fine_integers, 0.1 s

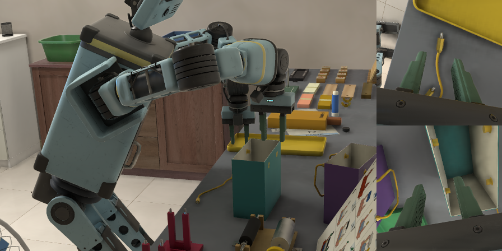R 486 -211 211, 1 0 -100, -94 33 -1, 40. L 396 192 66, 1 14 -99, 100 -8 0, 36. Base. Camera 388 -1720 714, -8 95 -29, 100 7 -5
48560,-21094,21138,-18162,25579,-60,4035,39587,19189,6642,-22391,-20635,-1582,3595,0,0,0

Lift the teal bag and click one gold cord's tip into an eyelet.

48498,-21187,20737,-18186,25555,-56,4035,39601,19239,6083,-22320,-20749,-1525,2795,-5,-3,0
